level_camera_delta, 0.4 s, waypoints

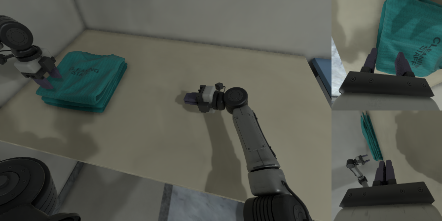R 90 457 386, -84 38 40, 34 93 -16, 4. L -423 385 413, 1 100 -1, 14 1 99, 46. Base. Head 49 54. Camera 518, 0 81 58, 100 0 0

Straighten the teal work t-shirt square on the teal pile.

R500500500500500500503 L563510485500500500485 B500500500
